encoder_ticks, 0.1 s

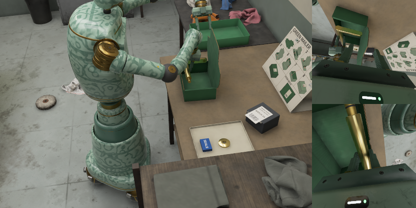R joints 68 -1 -65 72 114 -135 24, 457 40 118, -18 1 -98, -98 -3 18, 29. L joints 86 50 -73 73 144 -92 -38, 578 251 251, 8 -65 -76, 100 9 2, 60. Torso joints 337. Base. Camera 311 -1563 1282, -2 75 -66, 100 -3 -6
2827,2031,1306,2868,3346,515,2324,29,3027,2615,1221,2877,3686,1000,1613,60,337,0,0,2048

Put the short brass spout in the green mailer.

2825,2033,1309,2872,3341,519,2323,0,3026,2615,1221,2877,3687,1000,1612,60,337,0,0,2048
